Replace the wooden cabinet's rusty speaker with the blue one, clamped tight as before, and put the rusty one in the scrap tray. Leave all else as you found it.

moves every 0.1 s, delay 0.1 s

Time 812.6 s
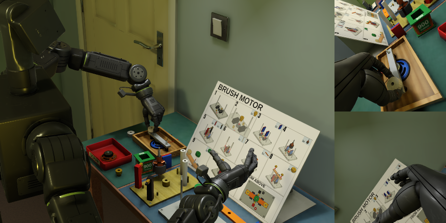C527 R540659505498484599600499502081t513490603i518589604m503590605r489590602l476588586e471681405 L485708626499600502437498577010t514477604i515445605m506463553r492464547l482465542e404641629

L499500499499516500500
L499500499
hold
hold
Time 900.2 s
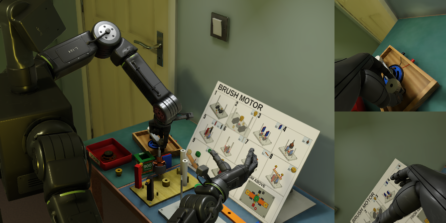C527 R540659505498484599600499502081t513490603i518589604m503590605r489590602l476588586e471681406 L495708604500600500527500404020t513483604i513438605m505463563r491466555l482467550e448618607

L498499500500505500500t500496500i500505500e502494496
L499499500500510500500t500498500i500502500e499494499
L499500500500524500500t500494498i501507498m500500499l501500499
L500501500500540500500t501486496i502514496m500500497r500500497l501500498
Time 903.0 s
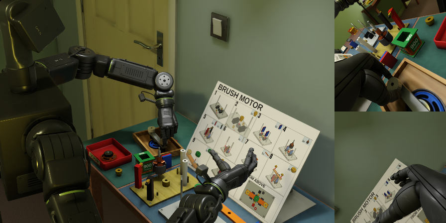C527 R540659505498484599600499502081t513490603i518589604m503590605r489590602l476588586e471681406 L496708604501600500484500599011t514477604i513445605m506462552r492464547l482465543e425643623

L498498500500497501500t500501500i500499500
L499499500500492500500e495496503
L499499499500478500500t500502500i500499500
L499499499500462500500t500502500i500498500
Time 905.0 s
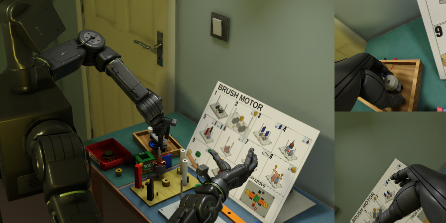C527 R540659505498484599600499501081t513490603i518589604m503590605r489590602l476588586e471681406 L495709603500600497479497402022t512485604i513437605m505463562r492466555l482467550e433629620

L499494504503457500500e535476465
hold
hold
hold
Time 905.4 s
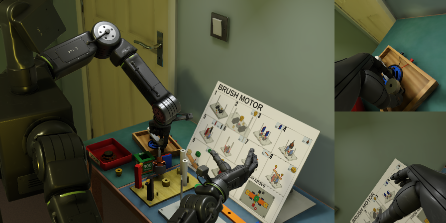C527 R540659505498484599600499502081t513490603i518589604m503590605r489590602l476588586e471681406 L495708604501600500526500403022t512485604i513437605m505463562r492466555l482467550e447618607

L499499500
Lt500497500i500503500
L497499499t500495500i500505500
L496500499e502496497
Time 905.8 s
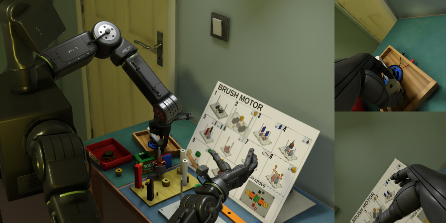C527 R540659505498484599600499502081t513490603i518589604m503590605r489590602l476588586e471681406 L495708604500600500527500404020t512483604i513438605m505463562r492466555l482467550e448618607

L496500499500501500500t500496500i499505500e503493495
L497500500500502500500t500497500i500505500e504491493
L498499500500505500500t500497500e502494496
L499499500500510500500t500497500i500501500
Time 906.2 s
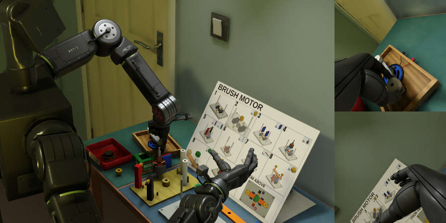C527 R540659505498484599600499502081t513490603i518589604m503590605r489590602l476588586e471681406 L495708604500600500526500403013t513479604i513443606m505463562r492466555l482467550e448616605

L499500500500524500500t500497499i500505498
L499501500500540500500t501490497i502513496m500500498r500500498l500499498
L499501500500554500500t501483495i503520494m500500497l501500498e469502528
L500501499499562500500t502482495i503518494r500500497l501500498e454516541
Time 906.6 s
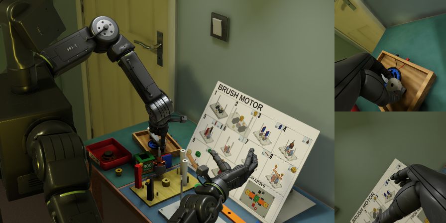C527 R540659505498484599600499502081t513490603i518589604m503590605r489590602l476588586e471681406 L495708604500600500505500400012t513478604i513445605m505463562r492466555l482467550e446614607

L500501499499566500500i503518494m500500497l501500498e440531549
L500502499499568499500r500500498e432540547
L500501500500568499500m500500497r500500498l500500498e430542540
L500501500500568499500r500500498l500500498e434540530
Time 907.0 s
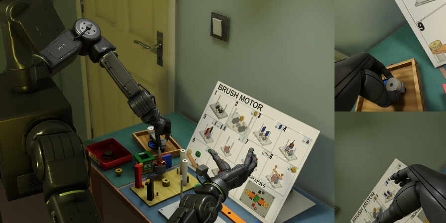C527 R540659505498484599600499502081t513490603i518589604m503590605r489590602l476588586e471681406 L495709603499600499432498427010t512477604i514445605m505463558r492466552l483467547e430620620

L500501501501566499500e446529520
Re500502501 L500502501500564498500t504482494m501500498r500500498l500500498e464517511
L500501501499558498500e480506505
L501501501499552498500e491508502
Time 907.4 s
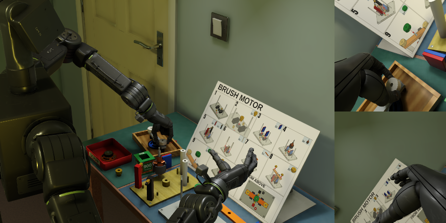C527 R540659505498484599600499502081t513490603i518589604m503590605r489590602l476588586e471681406 L495709603498600501400498491010t512477604i514445605m505463555r492466549l482467544e412630628

L501501501499548498500m500499498r499499499l500499499e497514501
Re500500499 L502501501499547499500e500525500
L502501501499550499500
L502501500498557499500
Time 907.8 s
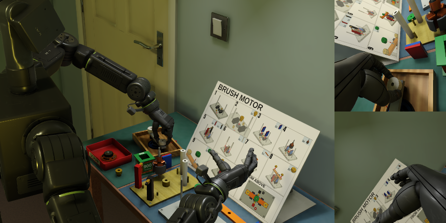C527 R540659505498484599600499502081t513490603i518589604m503590605r489590602l476588586e471681406 L495709604499600502410498544011t515477604i514446605m506462553r491466548l482466543e409633629

L501501500498563499500r500499499l500499500
L501501499497567500500e543519485
L501501499497561500500
L501500499497542500500t498483495r500499499
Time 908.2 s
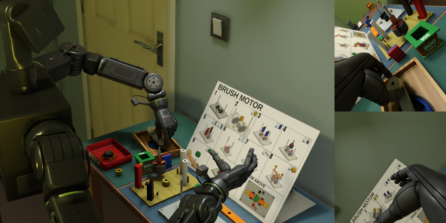C527 R540659505498484599600499502081t513490603i518589604m503590605r489590602l476588586e471681406 L496709604500600502458498591011t516477604i514445605m506462553r491465547l482465543e416642626

hold
hold
L499501499
hold
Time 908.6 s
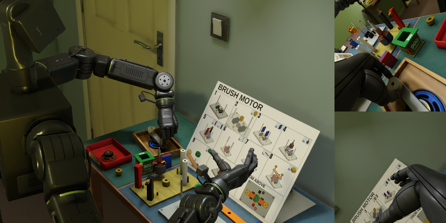C527 R540659505498484599600499502081t513490603i518589604m503590605r489590602l476588586e471681406 L496708604500600500484500599011t515477604i514445605m506462553r491464547l482465543e425643623

Lt499485496i501516495
L499500500t500493498i500507498
L498498500t501500500i500499500e500496500
L498498500500497500500t500501500i501499500
L498498499500494500500t500502500i501499500
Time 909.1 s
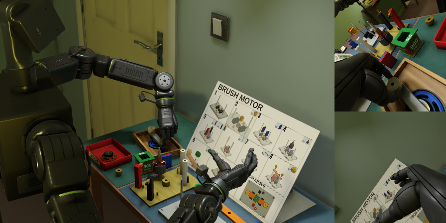C527 R540659505498484599600499502081t513490603i518589604m503590605r489590602l476588586e471681406 L496708604500600500484500599012t515478604i514444605m506462553r491464547l482465543e425643623

L498499499500481500500t500502500i501499500
L498499500500465500500t500505500i500496500r500500501
L499499500500448500500t499505500i499495500m500501504l500501503e465489513
L499499500500437500500m500500505r500502505
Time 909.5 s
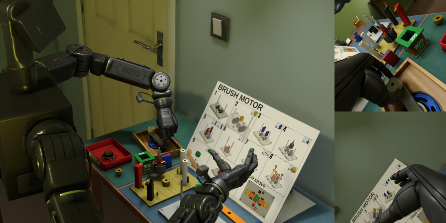C527 R540659505498484599600499502081t513490603i518589604m503590605r489590602l476588586e470681406 L496708604500600501473499596015t515480604i515442605m506462553r491464547l482465543e420642625

L499499499499436499500t499502500m500500505r500501503l501502505e470473510
L498498498499441498500t499500500i499499500m500500505r500502504
L498498497498447498500t499500500i499499500r500502503l501501503e486482504
L498498496498448498500m500501503r500501503
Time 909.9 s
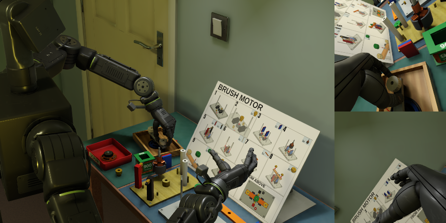C527 R540659505498484599600499502081t513490603i518589604m503590605r489590602l476588586e471681406 L495709605498600502415498553022t514485604i513438605m506463559r492466551l482467548e410635628

L499499498499445499500l500500501
L501498499500440498500
L502497501501433498500r500499501
L503496502501428497500
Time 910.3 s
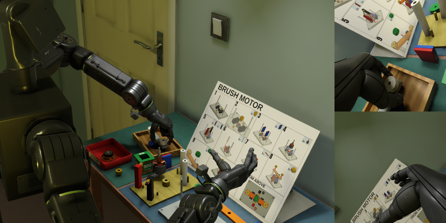C527 R540659505498484599600499502081t513490603i518589604m503590605r489590602l476588586e471681406 L494709603497600500400497497022t513485604i513437605m506463562r492467554l482467550e408635629

L502497501501426497500e542512488
L501498499501425498500e561490480
Re501500500 L500499498502425500500e578458468
L499498500502425501500e584438454
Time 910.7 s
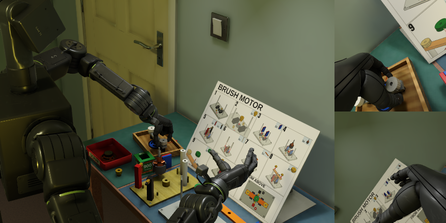C527 R540659505498484599600499502081t513490603i518589604m503590605r489590602l476588586e471681406 L495709603500600497432498427022t513485604i513437605m506464562r492466555l482467550e419639626

L499496504504424501500e579437444
L498494505504432501500e563454446
L499494504503453500500e539473462
L499495502502474500500
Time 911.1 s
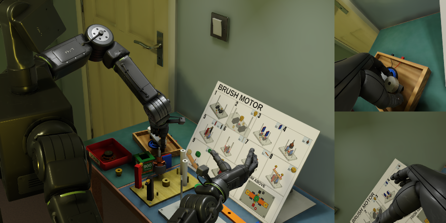C527 R540660505498484599600500501081t513490603i518589604m503590605r489590602l476588586e471681406 L495709603500600498505498400022t513485604i513436606m506464562r492466555l482467550e443621612

hold
hold
hold
L497500500t500499500i500502500
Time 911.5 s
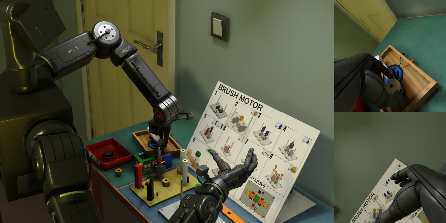C527 R540659505498484599600499502081t513490603i518589604m503590605r489590602l476588586e471681406 L495708604501600500527500404022t513485604i513437605m506464562r492466555l482467550e448618607

L496500500500501500500t500495500i500505500e502496497
L496500500i500505500e503493495
L497500500500502500500i500506500e503491494
L498499500500505500500t499497500i500505500
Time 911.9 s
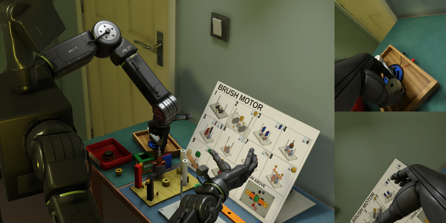C527 R540659505498484599600499502081t513490603i518589604m503590605r489590602l476588586e471681406 L495708604500600500527500404016t513481604i513441606m506464562r492466555l482467550e448617606

L499499500500510500500t499497500
L499500500500525500500t500496500i500501499
L499501500500540500500t500497499i501506498
L499501500500554500500t501491497i502514496m500500498r500500498l500499499e470501527
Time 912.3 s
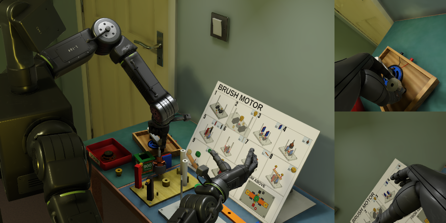C527 R540660505498484599600499502081t513490603i518589604m503590605r489590602l476588586e471681406 L495708604500600500516500401013t513479604i512443606m506464562r492466555l482467550e448615606

L500502499499562500500t501483495i503519494m500500497l501500498e454516541
L500502499499566500500t501482495i503519494r500500498l501500498e440531549
L500501499500568500500m500500497r500500498l501500498e431540548
L500501500500568499500i503519493r500500498l500500498e429544540
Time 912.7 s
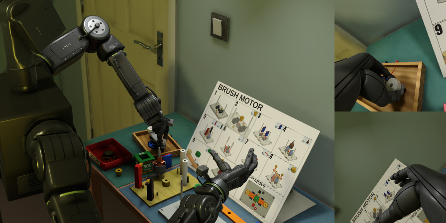C527 R540659505498484599600499502081t513490603i518589604m503590605r489590602l476588586e471681406 L495709603499600499455499411010t513477604i513445605m506463559r492466553l483467548e435617616

L500501501500568499500m500500497r500500498l500500498e434539530
L500501501500566499500r500500498l500500498e448529519
L499501501500564499500e466513510
L500501501500558498500t503482495i503518494m500500498r500500498l500499498e480508505
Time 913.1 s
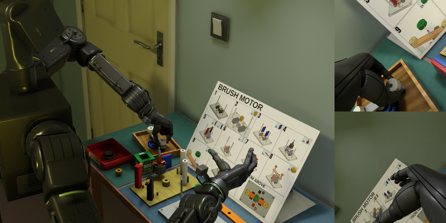C527 R540659505498484599600499502081t513490603i518589604m503590605r489590602l476588586e471681406 L495709603498600500406498466011t512478604i513446605m506463556r492466551l482467546e415629627

L501501501499552498500e488509503
L501501502499548498500e495515502
L502501502499547498500m500499498r500499499l500499499
L502501502498550499500
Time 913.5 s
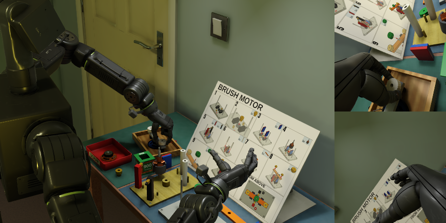C527 R540659505498484599600499502081t513490603i518589604m503590605r489590602l476588586e471681406 L495709603498600501404498526011t514478604i513446605m506463554r492466549l482466544e409632629

L502501501498557499500
L502501500497563499500t497482494r499499499
L501501499497567499500
L501501498497560499500e546514483
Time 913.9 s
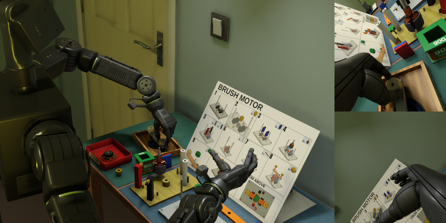C527 R540659505498484599600499502081t513490603i518589604m503590605r489590602l476588586e471681406 L496709604499600502435497576011t517478604i513446605m506462553r492465548l482465543e414639627

L501500498497541500500
L501500499498522500500t495483494r500499499
hold
hold
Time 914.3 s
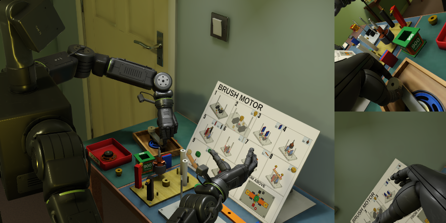C527 R540659505498484599600499502081t513490603i518589604m503590605r489590602l476588586e471681406 L496709604500600500482500598011t516478604i513446605m506462553r491465547l482465543e424643623

hold
L499499499t497485496i503516495
L499498500500499501500t499494498i501507498
L499498500500497501500t500501500i500499500
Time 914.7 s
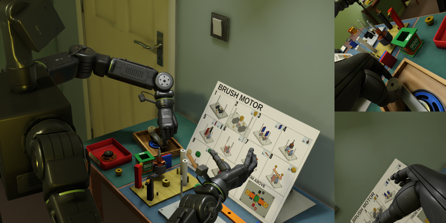C527 R540659505498484599600499502081t513490603i518589604m503590605r489590602l476588586e470681406 L496709604501600500484500599011t515478604i513446605m506462553r491464547l482465543e425643623

L499498500500492500500
L498499500500478500500t500501500i500499500
L498499500500463500500t500502500i500498500
L498499500500450500500t500504500i500495500r500500501e465489513
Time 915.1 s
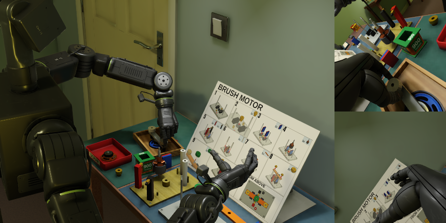C527 R540659505498484599600499502081t513490603i518589604m503590605r489590602l476588586e470681406 L496708604500600500476500597014t515480604i513444605m506462553r491464547l482465543e423642624

L498499500500444499500t499505500i500493500m500501504l500501503
L498499499500443499500t498503500m500502506r500502505
Re501501501 L498499499499445499500m499501507r500501503l501502503e481473505
L498498498499447499500m499500505r500502504l501501504e487479504
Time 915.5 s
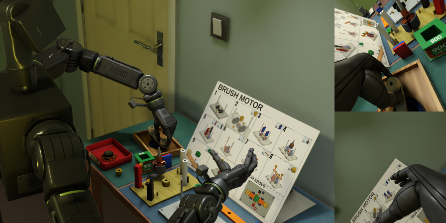C527 R540659505498484599600499502081t513490603i518589604m503590605r489590602l476588586e471681406 L495709605499600502427498568021t514484604i512437605m506464556r491465549l482466545e412638628

Re501499501 L499498497498449498500m500499504r500502503e489494502
L499498497499456498500
L501498499499470497500i500501500r500500502l500500501
Ll500500501
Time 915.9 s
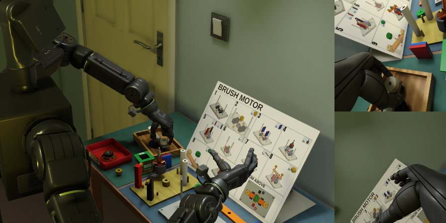C527 R540659505498484599600499502081t513490603i518589604m503590605r489590602l476588586e471681406 L495709604498600500402498519022t513485604i512436605m506463562r492467553l482467549e408634629

L501498501
Lr500499501
L499499500500499500500
hold
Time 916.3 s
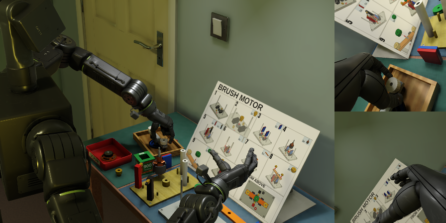C527 R540659505498484599600499502081t513490603i518589604m503590605r489590602l476588586e471681406 L495708604500600500400500505022t513485604i513437605m506463562r492467555l482467550e407635629

hold
L501499500t499499501i500502500
Lt499493501i500507500
L502499500500501500500t500490500i500505500
Lt500495500i500505500
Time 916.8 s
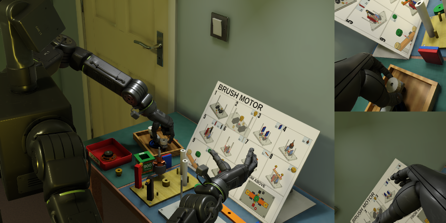C527 R540659505498484599600499502081t513490603i518589604m503590605r489590602l476588586e471681406 L496708604500600500400500505019t512483605i513440605m506463562r492466555l482467550e407635629

L500500500500502500500t500499500i500501500
L499500500500504500500t501489497i502511497m500500499r500500499l500500499
L499500500500510500500t502478493i503520493m500500497r500500497l500500498
L499500500500516500500t503471489i504527489l501500498
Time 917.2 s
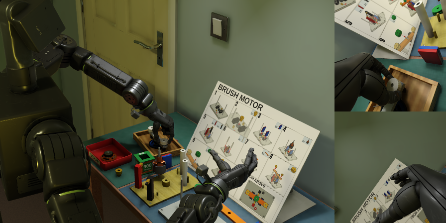C527 R540659505498484599600499502081t513490603i518589604m503590605r489590602l476588586e471681406 L496708604500600500400500508012t513478605i513444605m506463562r492466555l482467549e407635629

L499500501500525500500t502473489i504526489m500500497r500500498l501499498
L499501501500533500500t501476491i503523491m500500497r500500498l501499498
L500501500500538500500t500485495i501515495r500500498
L500500500500541499500t499483494i503517494m500500497r500500498l500500498
